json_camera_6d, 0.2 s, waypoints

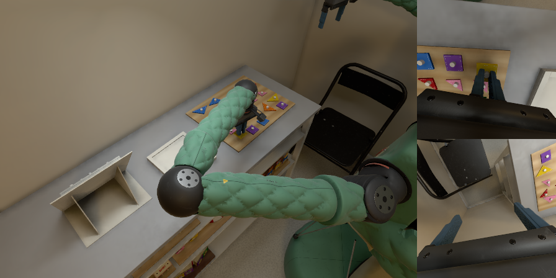R 553 -535 1276, 1 66 75, -81 44 -38, 110. L 134 -33 1165, 1 66 75, -82 44 -38, 11. Camera 912, -1 -66 -75
{"right": {"position": [0.553, -0.535, 1.276], "rotation": [0.582, 0.606, -0.542, -0.813, 0.440, -0.381], "gripper": 0.110}, "left": {"position": [0.134, -0.033, 1.165], "rotation": [0.577, 0.612, -0.542, -0.817, 0.437, -0.376], "gripper": 0.011}}

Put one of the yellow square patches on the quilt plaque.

{"right": {"position": [0.553, -0.535, 1.276], "rotation": [0.582, 0.607, -0.541, -0.813, 0.440, -0.381], "gripper": 0.110}, "left": {"position": [0.104, -0.039, 1.155], "rotation": [0.577, 0.611, -0.543, -0.817, 0.437, -0.377], "gripper": 0.008}}
